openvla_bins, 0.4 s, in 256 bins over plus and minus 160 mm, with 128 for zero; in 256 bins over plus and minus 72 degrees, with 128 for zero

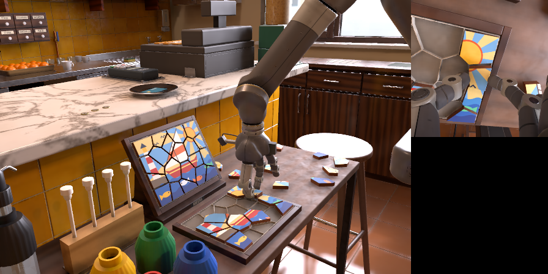R 138 146 1012, 7 92 39, 49 -37 79, 28, tips 0 -28 176, 30 113 167, 0 24 177, -30 107 170. Base. Camera 517, -3 -94 -33

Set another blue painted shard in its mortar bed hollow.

129 133 130 128 128 128 22 128 127 128 128 127 129 128 130 129 128 128 128 128 128 128
